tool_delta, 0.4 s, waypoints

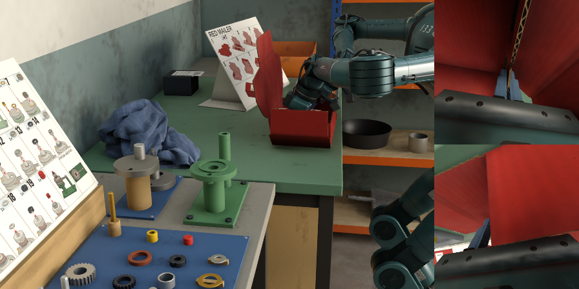R 270 500 1645, -55 81 21, -37 -1 -93, 60. L 178 488 1403, -38 91 14, -33 1 -94, 2. Base. Camera 523, -1 34 94, 100 3 0

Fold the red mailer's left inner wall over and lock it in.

R501503503499499497457 L507502509496485496498 B500500500
